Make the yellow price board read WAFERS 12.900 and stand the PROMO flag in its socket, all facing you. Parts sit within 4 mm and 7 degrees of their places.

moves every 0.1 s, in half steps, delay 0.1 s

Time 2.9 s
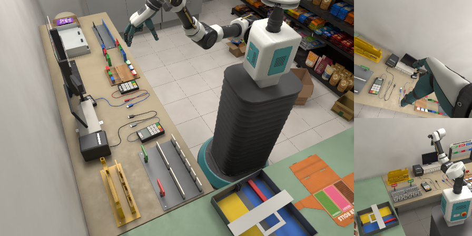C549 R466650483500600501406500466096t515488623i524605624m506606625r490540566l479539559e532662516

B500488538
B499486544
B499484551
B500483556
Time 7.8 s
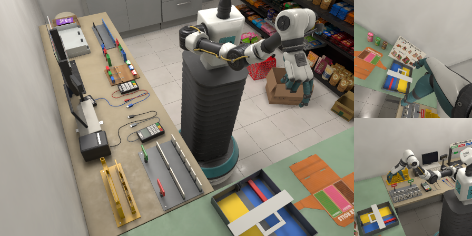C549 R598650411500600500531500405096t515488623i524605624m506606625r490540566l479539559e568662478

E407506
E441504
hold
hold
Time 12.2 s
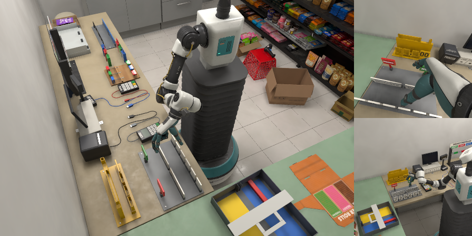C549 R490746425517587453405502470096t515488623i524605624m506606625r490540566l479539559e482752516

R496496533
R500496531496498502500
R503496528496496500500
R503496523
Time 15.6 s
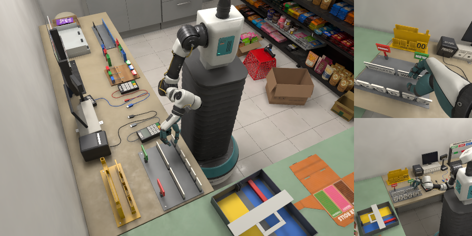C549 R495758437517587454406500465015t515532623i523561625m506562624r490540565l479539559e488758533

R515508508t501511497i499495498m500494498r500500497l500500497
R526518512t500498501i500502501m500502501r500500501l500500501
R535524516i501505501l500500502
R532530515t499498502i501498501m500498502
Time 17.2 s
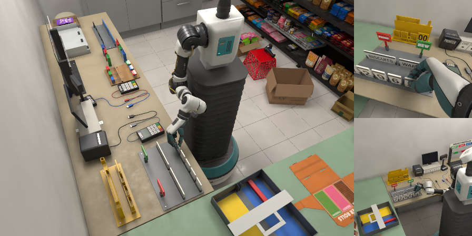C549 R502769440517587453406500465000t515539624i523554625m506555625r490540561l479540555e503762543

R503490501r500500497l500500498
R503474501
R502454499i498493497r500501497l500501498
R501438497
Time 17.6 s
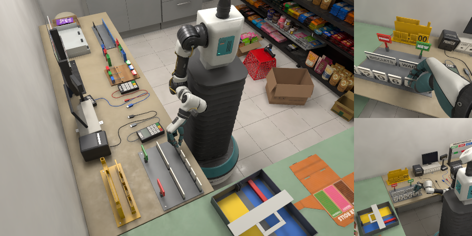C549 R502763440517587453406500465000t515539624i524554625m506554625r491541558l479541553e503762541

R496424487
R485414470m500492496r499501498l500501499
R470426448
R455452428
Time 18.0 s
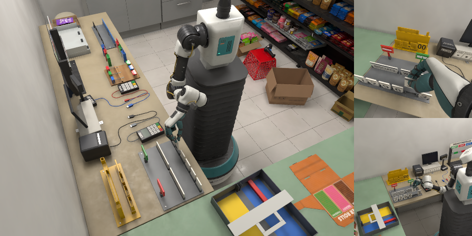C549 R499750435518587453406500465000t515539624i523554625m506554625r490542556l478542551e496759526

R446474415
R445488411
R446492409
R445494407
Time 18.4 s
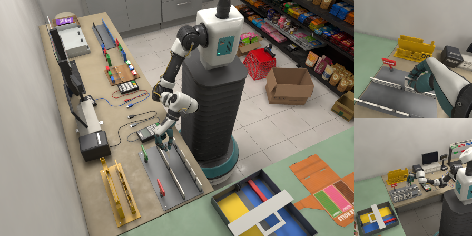C549 R485746414517587454406500465000t515539624i523554625m506554625r490542556l478542551e479748511

R445494407
R445496411
R446496418
R446496422
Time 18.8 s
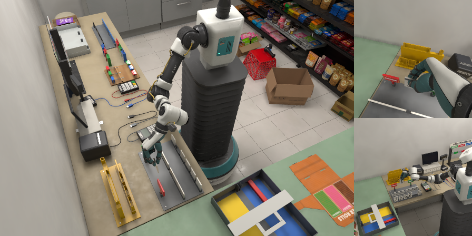C549 R473746395518587454406501465000t515539624i523554625m506554625r490542556l478542551e477741500

R448496427
R451496433
R455496437
R459498440
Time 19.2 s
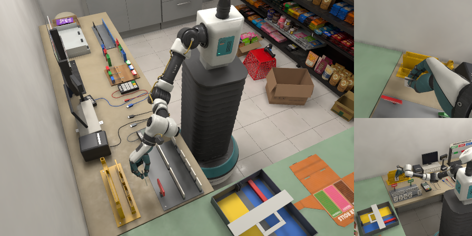C549 R463746383518587454406501465000t515539624i523554625m506554625r490542556l478542551e480734489

R463498444
R466498450t501516494r500501499
R467500456
R471510461
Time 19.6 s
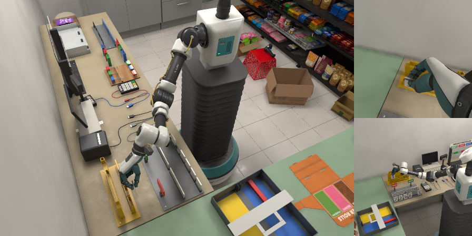C549 R454746371518587454406501465000t515539624i523554625m506554625r490543556l478542551e484727480

R479518470
R489526483
R497524495
hold
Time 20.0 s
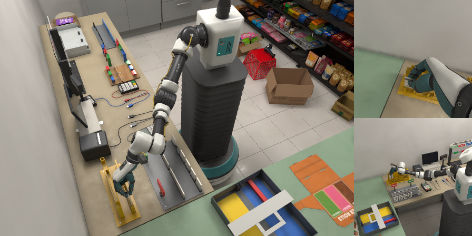C549 R451751367518587454406500465000t515539624i523554625m506554625r490543556l478542551e487724476

hold
R502496504
hold
R502498504497496504500
R504498503498492510500
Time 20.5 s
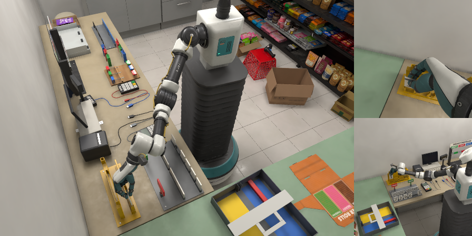C549 R451751367517587453407499464000t515539624i523554625m506554625r490543556l478542551e487724476

R503502505498492510500
R502506504
R502512504
R502512504
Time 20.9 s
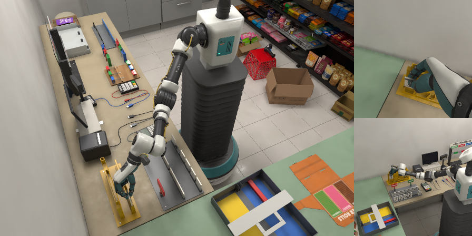C549 R451754367515587453408495461000t515539624i523554625m506554625r490543556l478542551e487726478

R502516504497500504500
R504522503496500509500
R504528504494500514500
R504530504491500518500
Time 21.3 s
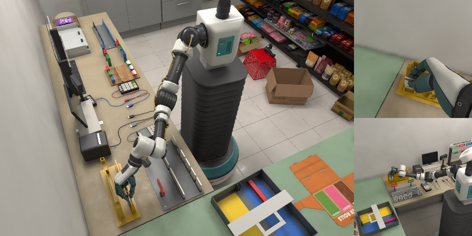C549 R451759367510587451409489461000t515539624i523554625m506554625r490543556l478542551e488729479

R503526505492500515500
R504520503496500509500
R501510502
R501502502
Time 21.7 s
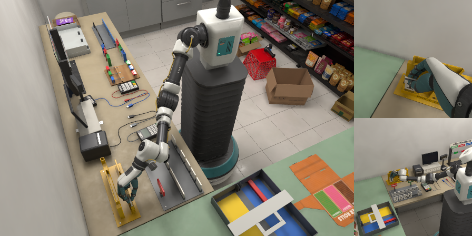C549 R451763367504585448410481462000t515539624i523555625m506554625r490543556l478542551e490732481

Rt500515494m500493497
hold
hold
Rt500508497i499496498m499496498
R501498502t500500501i500499500m499500500
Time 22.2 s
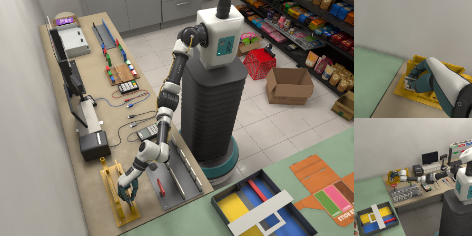C549 R451763367504585448410481462000t515539624i523555625m507554625r490543556l478542551e490731481

Rt500498500i500502500m500502500
R501494502t500496500i500504500m500504500
R502480504t500495500i500507500m500507500r500499502l500499502
R504460504t500498500i500502500m500502500l500500503
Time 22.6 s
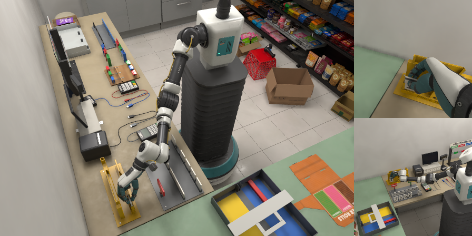C549 R451763367504585448410481462009t515535624i523559625m506558625r490542556l478541552e490731481

R514444511t500496500i500505500m500506500r500498506l500500503
R529438517t500496500i500503500m500504500r500499504l501498505
R546446526
R561454532501500497500r500500502l500499502
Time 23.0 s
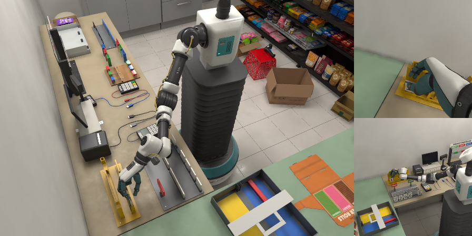C549 R457752370504585448410481462018t515530624i523563626m506564625r490541561l479540557e488733483

R576474540504502491500r500500502l500500502
R586488547506504486500r500500502
R595498551508504485500r500500502
R598500554508504485500r500500502
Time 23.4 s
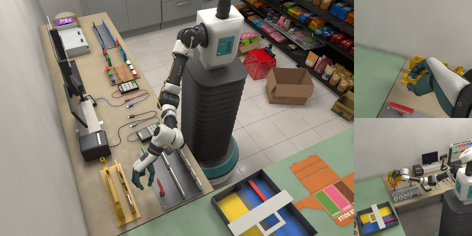C549 R476749380510587451407491464019t515530624i523563626m506564625r490541564l478539559e492739488

R598504554508504485500r500500502
R597510555508502485500
R596518553
R596524553
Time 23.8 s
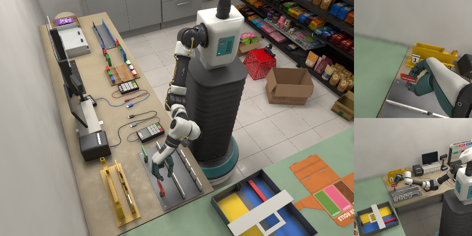C549 R496752391516588455406499465019t515530624i523563626m506564625r490540566l478539559e503746493

R591526548
R583526546
R562520534
R540514522
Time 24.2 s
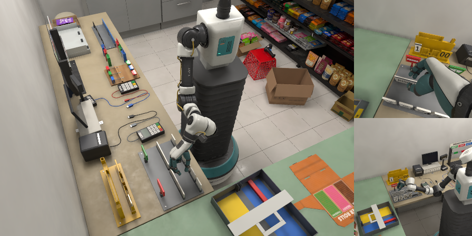C549 R510757398516588455406499465019t515530624i523563626m506564625r490540566l478539559e517753500

R519504511
hold
hold
hold
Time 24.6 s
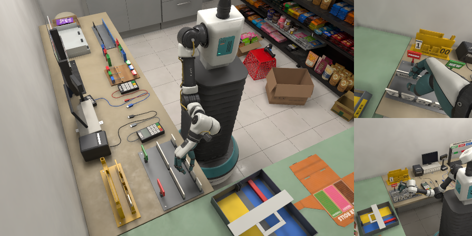C549 R512758400517588455406500465019t515530624i523563626m506564625r490540566l478539559e519753502

R502496504
R501494506
hold
R500496504
hold
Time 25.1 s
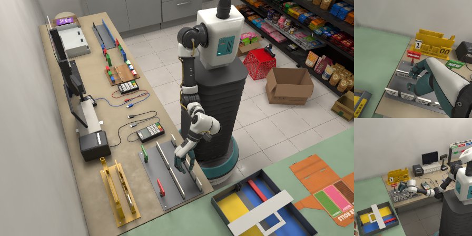C549 R512758400517588455406500465019t515530624i523563626m506564625r490540566l478539559e519753502

hold
hold
R510502506
R521510512
R533522517500502500500
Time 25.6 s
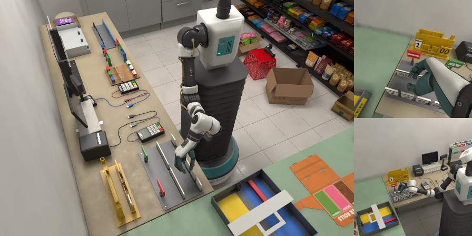C549 R515760401517588455406500465019t515530624i523563626m506564625r490540566l478539559e521754503

R536528518t500505500i500494500m500495500
R529530514
R516530510t500505500i500494500m500495500
R507528505t500504500i500494500m500495500
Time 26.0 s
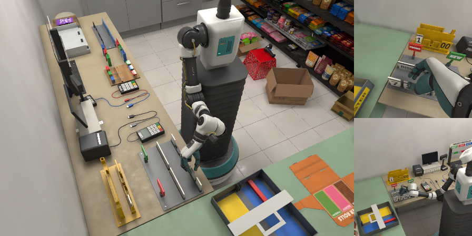C549 R520767404516588455406499466008t515535624i524557626m506558625r490540566l478539559e526756508

R502522504t500504500i500494500m500495500
R501512502t500504500i500494500m500495500
Rt500501500i500497500
Rt500507497i499496498m500497498r500500499
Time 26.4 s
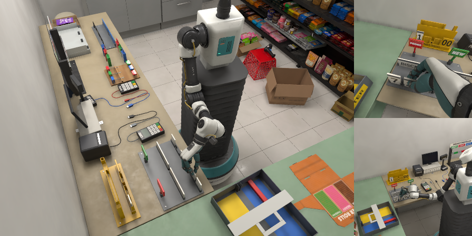C549 R520769404516588455406500466002t515536625i524553626m506554626r490540566l478539559e526756509

Rt501514495i498493497m500495497r500500497l501500498
Rt502519493i498492496m499493496
Rr500500497l501500497
Ri498491496m499492496r500500497
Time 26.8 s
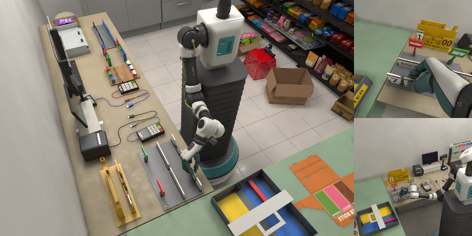C549 R520770404516588455406500465000t515538624i524552626m506554625r490540563l479540557e526756509

Rl500500498
R502494504r500500497l500500498
R504480503
R501464502r500501497l500501498
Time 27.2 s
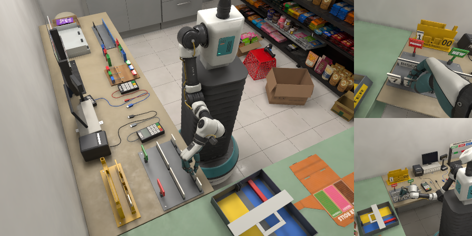C549 R520768404516588455406500465000t515538624i525552625m506554625r490540559l479540554e526756509

R500444500
R496430500r500501498l500501498
R480414496
R460408491
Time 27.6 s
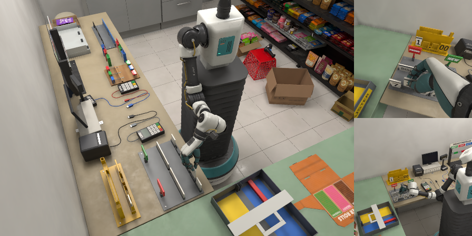C549 R518755403516588455406500465000t515538624i525552625m506554625r490541557l478541552e526753503

R434420484r499501499l500501499
R415438478
R403452472
R399460472
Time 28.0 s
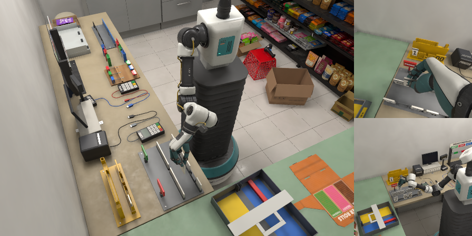C549 R501742398516588455406500465000t515538624i525552625m506554625r490542556l478542551e509748493

R399470472
R397480473
R397488473
R395494472
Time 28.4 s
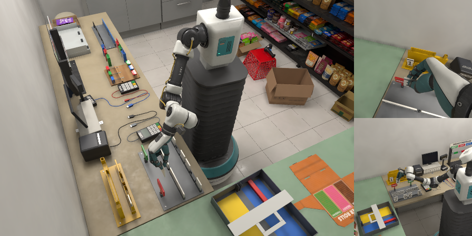C549 R477738391517588455406500465000t515538624i525552625m506554625r490542556l478542551e488740490

R396500471
R395508469
R402518469
R409528469
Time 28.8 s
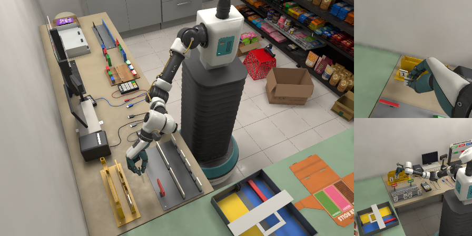C549 R458741385517588455406500465000t515538624i525552625m506554625r490542556l478542551e474731490

R428534476
R447536484
R471534492
R487528496t503517493i497490496r500501500
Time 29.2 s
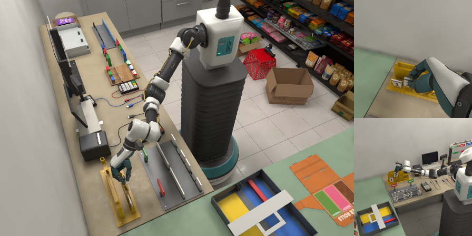C549 R445749380517588455406500465000t515538624i525552625m506554625r490542556l478542551e473729489

R497516499
R501504502
hold
hold
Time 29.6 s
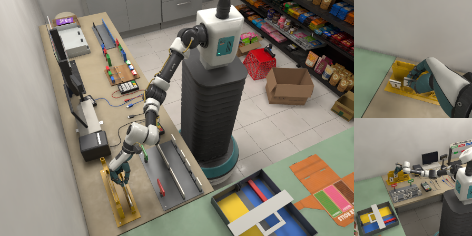C549 R445751380516588455406500466000t515538624i525552625m506554625r490543556l478542551e473729489

R504496503501502502500
R504500503504502503500
R503506501504502503500
R501510502
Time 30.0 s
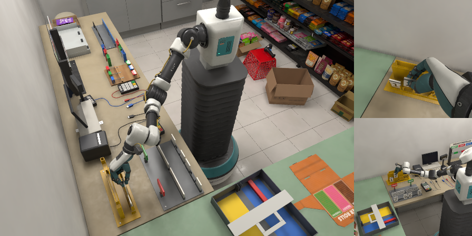C549 R445753380514589456406499467000t515538624i525552625m506554625r490543556l478542551e475730488

R502512504
R502512504
R502518504496500506500
R504526504495500512500
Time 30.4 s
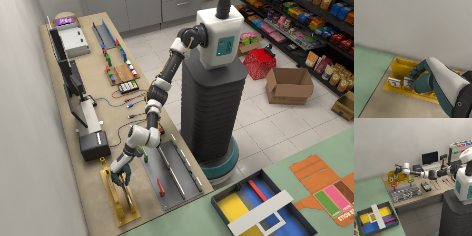C549 R445757380512589455406496467000t515538624i525552626m506554625r490543556l478542551e476731489

R504530504492500515500
R504528503491500518500
R502524504
R502516504496500506500t503517494i496489495
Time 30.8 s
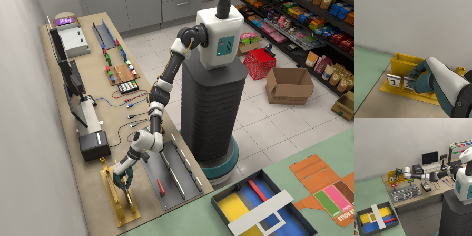C549 R445763380504587452407486467000t516538624i525552626m506554625r490543556l478542551e478736492

R502506504
hold
hold
hold
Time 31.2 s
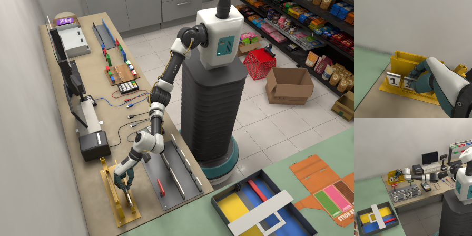C549 R445764380503587451407485467000t516538624i524553626m506554625r490543556l478542551e479736492

Rt501509497i498494498m500496498
R499496503t500499500i500499500m500499500
Rt500498500i500502500m500502500
R501492502t500496500i500504500m500504500
R504480503t500494500i501511501m500507500r500499502l500499501
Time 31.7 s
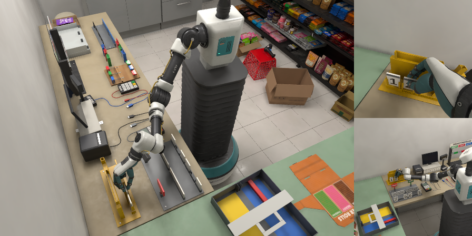C549 R445764380503587451407485467005t516535624i524555626m506556625r490543556l478542551e479736492

R506462504t500498500i500504500m500502500r500498504l500500503
R516444510t500497500i499506499m500506500r500499503l501498505
R530436516i499503499m500504500r500497504l501499503
R549442527501500497500t499498500r500498504l501498503
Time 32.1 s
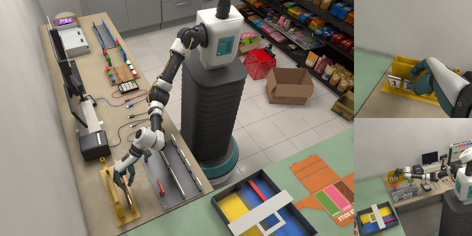C549 R449753382503587451407485467017t516531624i524564625m506563625r490540561l478540555e477735493

R567456536502500495500i500501500l501499504
R582474544503498492500r500500502l501499503
R591490548504498489500r500500502l500500502
R593500552505498488500
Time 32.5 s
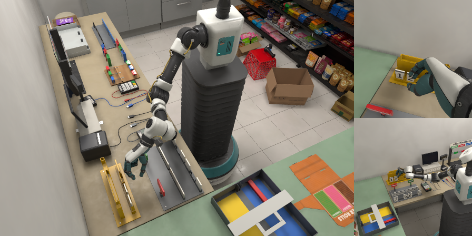C549 R464749390508587452406490467018t515530624i524564625m506564625r490539564l479539559e478739497

R596502553504498487500r500501501
R595506551503498487500r500501501
R595512551504498489500
R597518550
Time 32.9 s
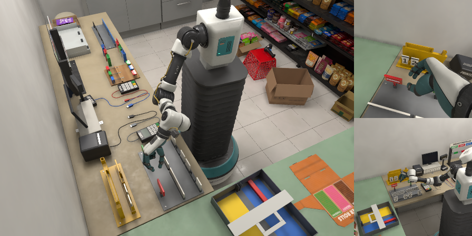C549 R483750400516587454406499465018t515530624i524564625m506564625r490540566l479539559e487747502

R594522549
R588526548
R580526543
R559520533
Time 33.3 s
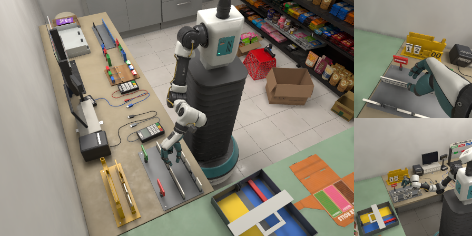C549 R501756410516588455406499465018t515530624i524564625m506564625r490540566l479539559e506756509

R538512522
R518504509
R506500504
hold
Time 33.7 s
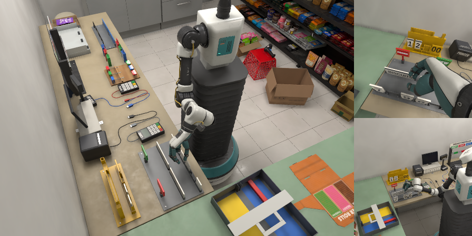C549 R506758412516588455406500465018t515530624i524564625m506564625r490540566l479539559e512757511

hold
hold
hold
R503496501
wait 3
R512504505
R521512510
